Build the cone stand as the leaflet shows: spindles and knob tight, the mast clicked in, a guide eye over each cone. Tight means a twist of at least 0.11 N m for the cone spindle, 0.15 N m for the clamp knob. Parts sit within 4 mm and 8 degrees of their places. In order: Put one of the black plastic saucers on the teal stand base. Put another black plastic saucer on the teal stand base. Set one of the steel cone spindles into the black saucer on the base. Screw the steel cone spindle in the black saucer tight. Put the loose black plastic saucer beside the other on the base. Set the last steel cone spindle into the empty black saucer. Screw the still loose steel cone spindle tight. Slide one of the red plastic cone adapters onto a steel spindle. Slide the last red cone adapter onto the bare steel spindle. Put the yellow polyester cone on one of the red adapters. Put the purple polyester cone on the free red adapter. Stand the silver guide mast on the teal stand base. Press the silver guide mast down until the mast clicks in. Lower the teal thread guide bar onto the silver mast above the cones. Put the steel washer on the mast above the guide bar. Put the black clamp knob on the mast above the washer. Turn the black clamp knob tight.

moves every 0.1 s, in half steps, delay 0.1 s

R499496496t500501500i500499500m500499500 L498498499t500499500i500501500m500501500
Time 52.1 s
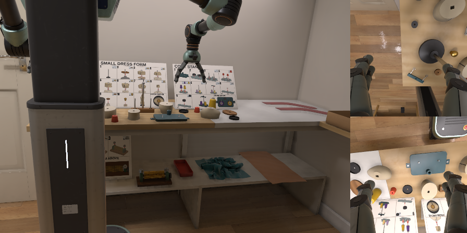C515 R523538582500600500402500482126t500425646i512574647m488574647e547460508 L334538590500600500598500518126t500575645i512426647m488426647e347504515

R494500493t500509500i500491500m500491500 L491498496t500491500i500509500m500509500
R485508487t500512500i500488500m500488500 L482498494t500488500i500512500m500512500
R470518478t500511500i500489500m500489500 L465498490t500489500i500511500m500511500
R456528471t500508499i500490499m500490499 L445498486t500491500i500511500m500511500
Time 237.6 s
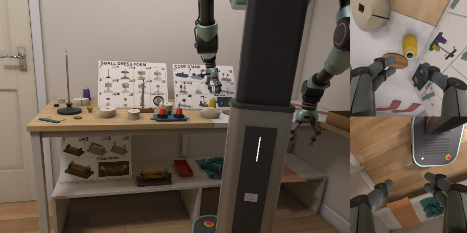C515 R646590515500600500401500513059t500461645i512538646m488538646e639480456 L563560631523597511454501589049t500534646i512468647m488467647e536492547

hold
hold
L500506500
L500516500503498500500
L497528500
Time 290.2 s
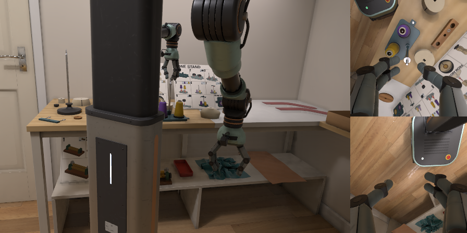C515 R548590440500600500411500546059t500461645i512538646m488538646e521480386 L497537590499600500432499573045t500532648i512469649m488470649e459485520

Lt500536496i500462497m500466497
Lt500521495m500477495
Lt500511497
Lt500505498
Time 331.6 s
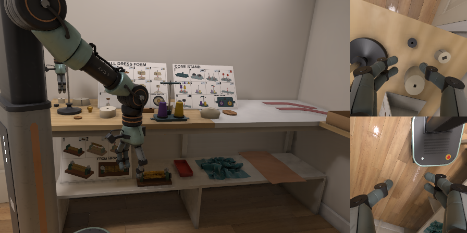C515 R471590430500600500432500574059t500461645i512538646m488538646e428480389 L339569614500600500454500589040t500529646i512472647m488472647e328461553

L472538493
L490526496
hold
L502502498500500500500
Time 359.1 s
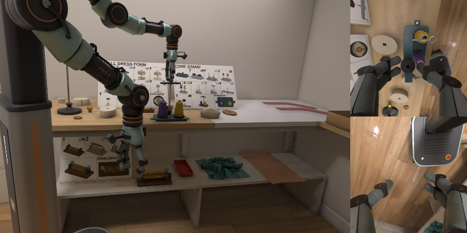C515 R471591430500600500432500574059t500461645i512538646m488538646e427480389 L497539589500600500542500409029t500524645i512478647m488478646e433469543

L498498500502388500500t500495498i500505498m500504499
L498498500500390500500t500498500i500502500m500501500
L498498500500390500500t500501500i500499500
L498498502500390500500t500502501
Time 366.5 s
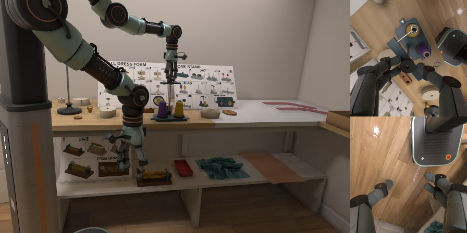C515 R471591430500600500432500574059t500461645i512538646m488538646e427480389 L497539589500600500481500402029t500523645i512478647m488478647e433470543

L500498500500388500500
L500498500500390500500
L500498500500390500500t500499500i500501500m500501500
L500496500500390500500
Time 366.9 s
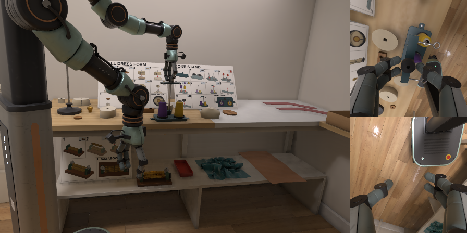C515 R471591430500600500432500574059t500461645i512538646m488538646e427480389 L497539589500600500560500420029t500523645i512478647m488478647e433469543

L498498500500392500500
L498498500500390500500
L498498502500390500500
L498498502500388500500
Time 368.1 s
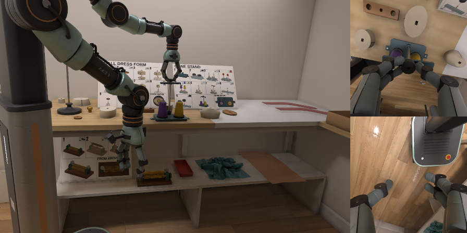C515 R471591430500600500432500574059t500461645i512538646m488538646e427480389 L497539590500600500592500538020t500520646i512484647m488482646e434468544

L498498498500524500500
L498498498500568500500
L498498496500598500500m500506498
L498498496500608500500
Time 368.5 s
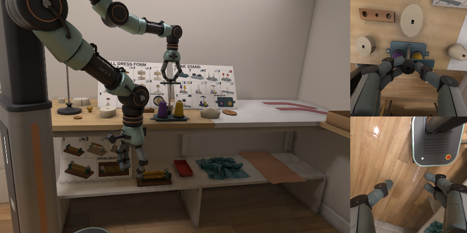C515 R472591430500600500432500574059t500461645i512538646m488538646e427480389 L498539590500600500600500506019t500519645i512484646m488482646e434468544

L496498496500610500500t500490497i500506498
L496498496500610500500t500489496i500507497m500507498
L496498496500610500500t500488496
L494498496500610500500m500508498
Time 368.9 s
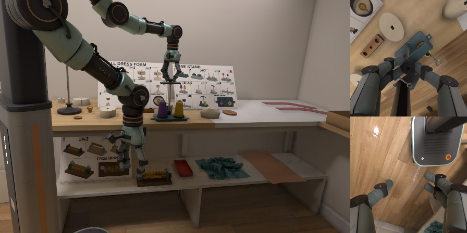C515 R472591430500600500432500574059t500461645i512538646m488538646e427480389 L498539590500600500572500430019t500519645i512484646m488482646e434468543

L494498496500610498500
L492498496500610500500
L492498498500610500500
L492498498500610500500
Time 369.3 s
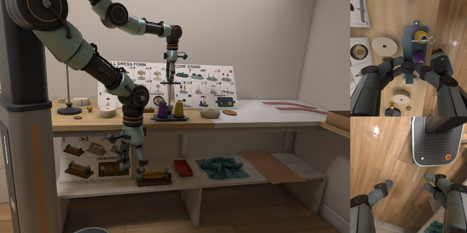C515 R472591430500600500432500574059t500461645i512538646m488538646e427480389 L498539589500600500497500400019t500518645i512483646m488482647e433470543

L492498500500610500500
L492498500500610500500
L492498502500610500500
L492498502500612500500
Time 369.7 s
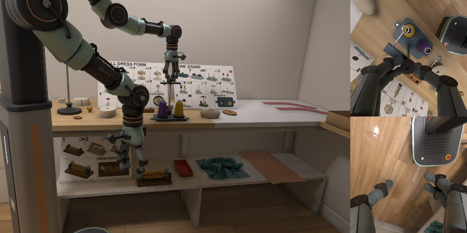C515 R472591430500600500432500574059t500461645i512538646m488538646e427480389 L497539589501600500425500434019t500518645i512483646m488482647e433470543

L494498502500608502500
L494498502500610502500
L494498502500610500500
L496498502500612500500
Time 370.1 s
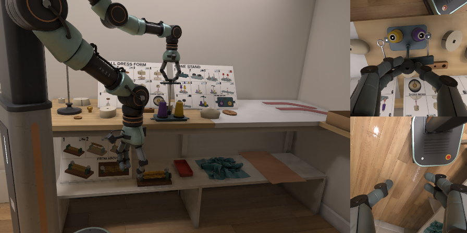C515 R472591430500600500432500574059t500461645i512538646m488538646e427480389 L497539589500600500401500511019t500518645i512483646m488481647e433470543

L496498502500610500500
L496498502500610500500
L498498502500610500500
L498498502500610500500
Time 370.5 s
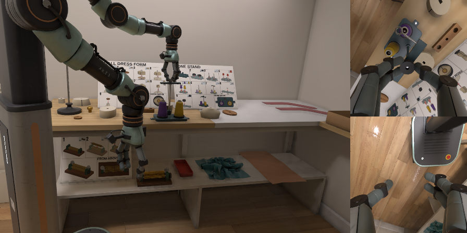C515 R472591430500600500432500574059t500461645i512538646m488538646e427480389 L497539590500600500441500581019t500518645i512483646m488481647e433469544

L498498500500608500500
L498498500500610500500
L500498500500608500500
L500498498500610500500
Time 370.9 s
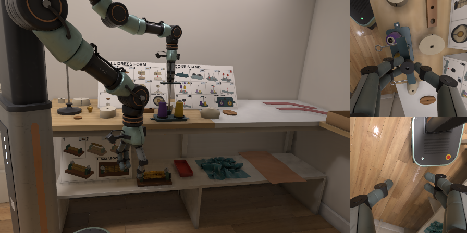C515 R472591430500600500432500574059t500461645i512538646m488538646e427480389 L497539590500600499519501598019t500518645i512483646m488481647e434468544

L498498498502586500500
L498498498502540500500
hold
hold
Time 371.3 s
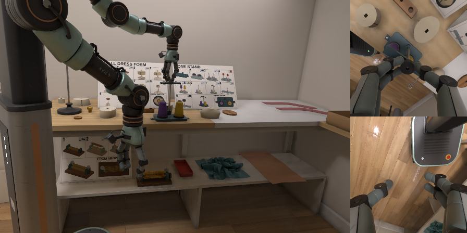C515 R472591430500600500432500574059t500461645i512538646m488538646e427480389 L497539590499600500563500577019t500518645i512483646m488482647e434468544

Lt500493497i500506498m500507497
Lt500498499i500502499m500503499
Lt500501500i500499500m500499500
Lt500502500i500497500m500497500
Lt500503500i500496500m500496500
Li500496500m500496500
Lm500498500
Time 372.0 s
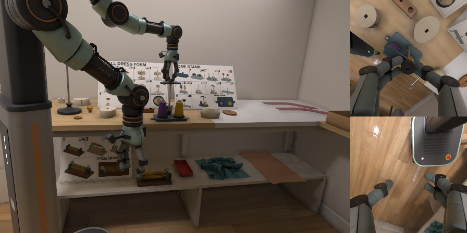C515 R471591430500600500432500574059t500461645i512538646m488538646e427480389 L497540590499600500563500577026t500522645i512480646m488478646e434468544

Lt500501500
L498496498500492498500t500501500i500499500
L498498500500454498500
L496500500500412500500i500499500
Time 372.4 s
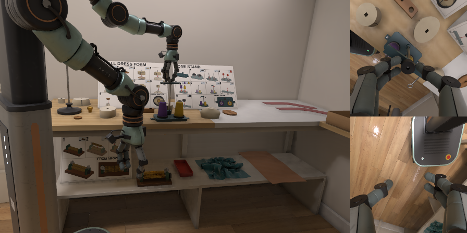C515 R471591430500600500432500574059t500461645i512538646m488538646e427480389 L497540590500600500552500586028t500523645i512478646m488477646e433469544

L496498500500390500500
L496498498500386500500
L496498498500388500500
L496498498500386500500
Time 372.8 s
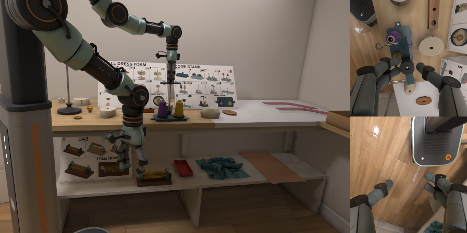C515 R471591430500600500432500574059t500461645i512538646m488538646e427480389 L497540590500600500472500596029t500523645i512478646m488477646e433469544

L496498498500386500500
L496498498500386500500
L496498496500388500500
L498498496500386498500
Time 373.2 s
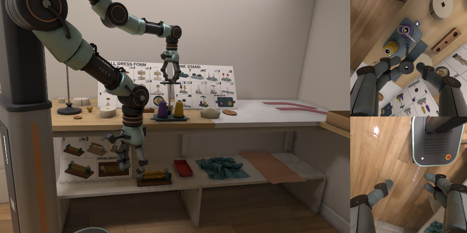C515 R471591430500600500432500574059t500461645i512538646m488538646e427480389 L496540590499600500410500543029t500523645i512478646m488477646e433469543

L498498496500386498500
L498498498500388500500
L498498498500388500500
L500498498500386500500
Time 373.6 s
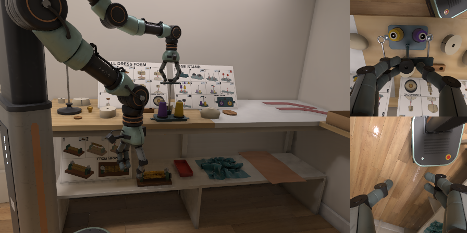C515 R471591430500600500432500574059t500461645i512538646m488538646e427480389 L496540590500600500408500460029t500523645i512478646m488477646e433470543

L500498496500386500500
L500496498500388500500
L500498498500388500500
L500498498500386500500
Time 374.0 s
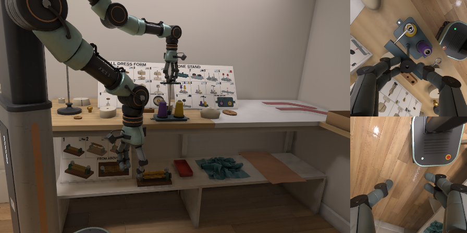C515 R471591430500600500432500574059t500461645i512538646m488538646e427480389 L497540589500600500470500405029t500523645i512477646m488477646e433469543

L500498498500386500500
L500496500500388500500t500499500
L500498500502388500500i500501500m500501500
L500498500502388500500
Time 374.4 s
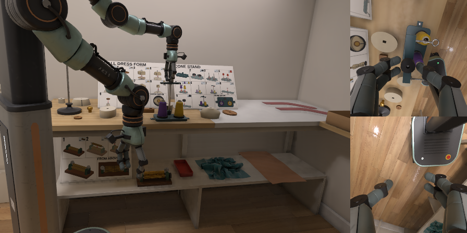C515 R471591430500600500432500574059t500461645i512538646m488538646e427480389 L497540589500600500551500414028t500523645i512478646m488477646e433469543

L500498500500386498500
L500498502500388498500
L498498502500386500500
L498498500500394500500t500496500i500504500m500504500
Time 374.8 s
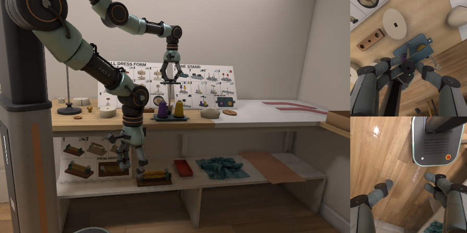C515 R471591430500600500432500574059t500461645i512538646m488538646e427480389 L498540590500600500598500482027t500522645i512478646m488478646e434468544

L496498500500434500500t500495500m500505500
L496498498500478500500t500495500i500504500
Lt500501500i500504500m500505500
Li500504500m500499500
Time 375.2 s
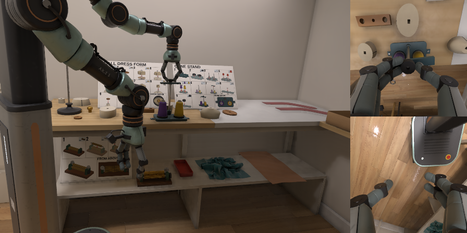C515 R472591430500600500432500574059t500461645i512538646m488538646e427480389 L497539590500600500599500511022t500521646i512483646m488482647e434469544

L498498500500500500500i500505500m500499500
L498498500i500502500
Lt500494498i500501499m500504499
Lt500492498i500502499m500506499
Lt500493498
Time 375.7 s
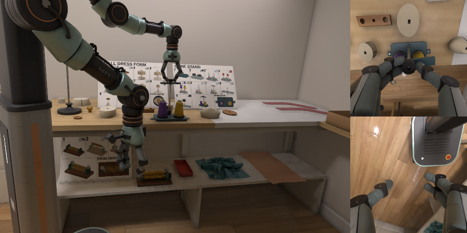C515 R471591430500600500432500574059t500461645i512538646m488538646e427480389 L497540590500600500599500512020t500520645i512484646m488482647e434468544

L498498498i500504499
Lt500494498i500505498m500506498
Lt500492498i500506498m500507498
hold
Li500505498m500506498
L498498498500508500500t500490496i500506497m500508497
L498498498500544500500t500483493i500512495m500513495
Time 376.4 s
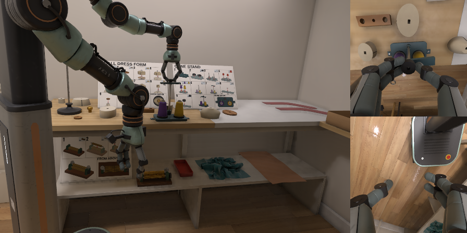C515 R471591430500600500432500574059t500461645i512538646m488538646e427480389 L497540590500600500600500509019t500520646i512485646m488483647e434468544

L498498498500584500500t500477490i500516494m500518493
L498498496500604500500i500516494
L496498496500608500500t500476489i500517493m500519492
L496498496500606500500t500473487i500519492m500522491
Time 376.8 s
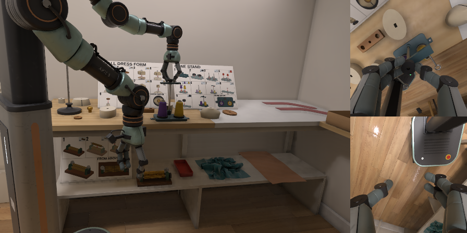C515 R472591430500600500432500574059t500461645i512538646m488538646e427480389 L498540590500600500582500443017t500519645i512486646m488483646e434469544

L496498496500606500500t500471484i500522490m500524489
L494498496500606500500t500470483i500523489m500525488
L494496496500606500500
L492496496500606500500t500470484
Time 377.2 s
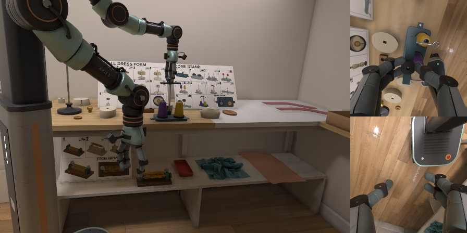C515 R472591430500600500432500574059t500461645i512538646m488538646e427480389 L498540589500600500515500401016t500518645i512486646m488483646e433469543

L492496498500604500500
L492496498500608500500
L492496498500608500500
L492496500498606500500
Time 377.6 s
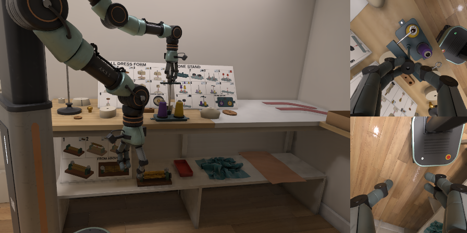C515 R472591430500600500432500574059t500461645i512538646m488538646e427480389 L497540589501600501440501420016t500518645i512486646m488483646e433470542

L492496500498608502500
L492496502500608502500
L492496502500602500500
L492496502500588500500
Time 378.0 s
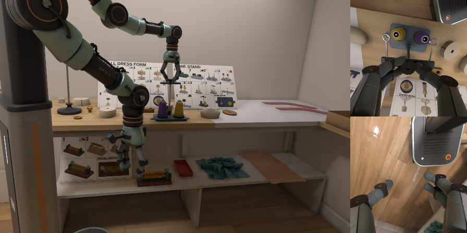C515 R472591430500600500432500574059t500461645i512538646m488538646e427480389 L497540589500600500401500487016t500518645i512486646m488483646e433470543

L492496502500572500500
L494496502500568500500
L494496504500566500500
L494496504502564502500
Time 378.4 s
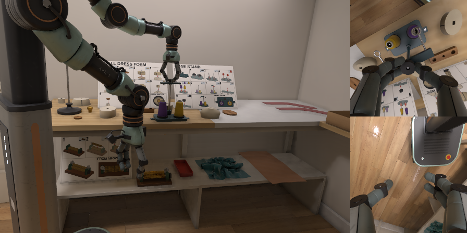C515 R472591430500600500432500574059t500461645i512538646m488538646e427480389 L497540589501600499408501538016t500518645i512485646m488483646e433469543

L494496502502566502500
L496496504500564500500
L496496504500560500500
L496496502502540500500
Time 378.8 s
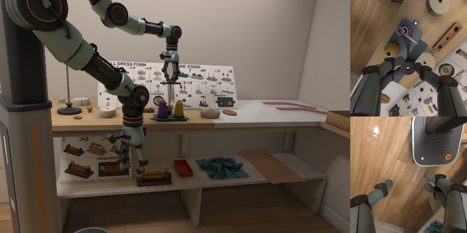C515 R472591430500600500432500574059t500461645i512538646m488538646e427480389 L497540590500600499435501576017t500518645i512485646m488483646e433469544

L496496502
hold
L496496502500502500500
hold
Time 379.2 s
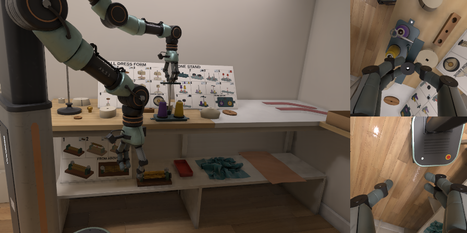C515 R472591430500600500432500574059t500461645i512538646m488538646e427480389 L497540590500600500440500580016t500518645i512485646m488483646e433469543

hold
Lt500478489i500518492m500520491
Lt500492497i500506498m500507498
Lt500501500i500499500m500499500
Lt500502500i500498500m500498500
Lt500503500i500498500m500497500
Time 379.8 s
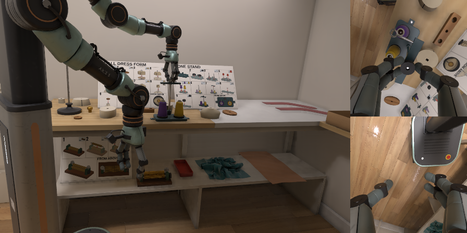C515 R472591430500600500432500574059t500461645i512538646m488538646e427480389 L497540590500600500440500580021t500520645i512483646m488481647e433469544

Lt500503500i500498500m500497500
Lt500503500
L498498500t500501499i500499499
Lt500500499
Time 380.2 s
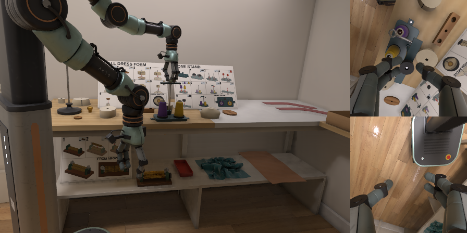C515 R471591430500600500432500574059t500461645i512538646m488538646e427480389 L496540590500600500441500580027t500522644i512480646m488478647e433469544

Lt500499500
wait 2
L498492498
L498486498
L498476498
L494466500
